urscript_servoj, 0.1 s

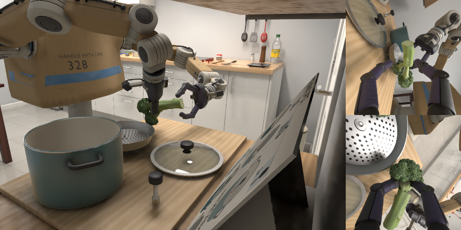R joints 111 3 -121 59 -54 65 23, 421 -43 106, -38 45 -81, -62 53 58, 0, tips 0 -5 144, 0 4 143. L joints 75 27 -99 61 4 62 -121, 482 33 112, -12 -99 -7, -22 -4 97, 48, tips 0 33 146, 0 -32 147. Torso joints 455. Base. Camera 870 -644 341, -50 80 -32, 85 53 2
servoj([1.9320, 0.0588, -2.1106, 1.0253, -0.9394, 1.1264, 0.3949]) # right
rq_move(255) # right
set_thumb([0.000, -0.005, 0.144]) # right
set_index([0.000, 0.004, 0.143]) # right
servoj([1.3162, 0.4791, -1.7248, 1.0690, 0.0632, 1.0747, -2.1113]) # left
rq_move(158) # left
set_thumb([0.000, 0.033, 0.146]) # left
set_index([0.000, -0.032, 0.147]) # left
set_torso([0.455])
set_base([0.000, 0.000, 0.0000])

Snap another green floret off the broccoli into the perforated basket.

servoj([1.9326, 0.0602, -2.1093, 1.0267, -0.9395, 1.1257, 0.3948]) # right
rq_move(254) # right
set_thumb([0.000, 0.008, 0.137]) # right
set_index([0.000, -0.016, 0.133]) # right
servoj([1.3739, 0.4247, -1.7565, 0.9961, 0.0237, 1.1384, -2.0881]) # left
rq_move(159) # left
set_thumb([0.000, 0.032, 0.146]) # left
set_base([0.000, 0.000, 0.0001])
